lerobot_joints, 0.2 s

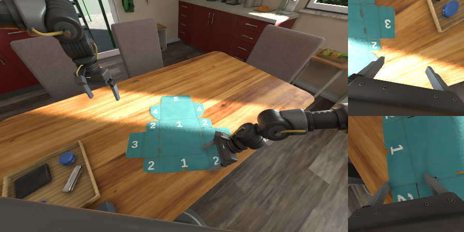R joints 92 39 -124 122 -28 0 -117, 391 -115 776, -10 57 -81, 98 18 0, 92. L joints 128 40 -129 101 -73 25 145, 523 357 979, 0 0 -100, 0 100 0, 110. Torso joints 650. Base. Camera 127 9 1343, 66 8 -75, 11 -99 0
{"right_j1.pos": 91.6, "right_j2.pos": 38.7, "right_j3.pos": -124.0, "right_j4.pos": 121.6, "right_j5.pos": -27.9, "right_j6.pos": -0.5, "right_j7.pos": -116.9, "right_grip.pos": 83, "left_j1.pos": 128.0, "left_j2.pos": 40.2, "left_j3.pos": -128.7, "left_j4.pos": 101.1, "left_j5.pos": -72.6, "left_j6.pos": 25.2, "left_j7.pos": 145.0, "left_grip.pos": 100, "t1.pos": 650.0, "forward.pos": 0.0, "left.pos": 0.0, "turn_left.pos": 0.0}

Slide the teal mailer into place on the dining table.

{"right_j1.pos": 90.4, "right_j2.pos": 39.1, "right_j3.pos": -123.1, "right_j4.pos": 123.0, "right_j5.pos": -27.2, "right_j6.pos": -5.9, "right_j7.pos": -110.5, "right_grip.pos": 80, "left_j1.pos": 127.9, "left_j2.pos": 40.1, "left_j3.pos": -128.8, "left_j4.pos": 100.8, "left_j5.pos": -72.6, "left_j6.pos": 25.3, "left_j7.pos": 144.9, "left_grip.pos": 100, "t1.pos": 649.7, "forward.pos": -0.1, "left.pos": 0.0, "turn_left.pos": 0.0}
